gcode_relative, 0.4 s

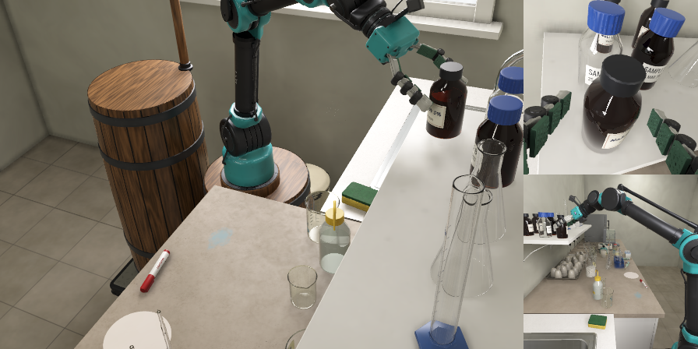R 865 -434 506, 80 -33 -50, -38 -92 0, 92. Camera 1025 -1399 1055, -39 69 -60, 89 44 -7

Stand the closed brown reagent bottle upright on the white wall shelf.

G91 G1 X-61.5 Y25.4 Z37.6 A0.0 B0.0 C0.0 S91.9
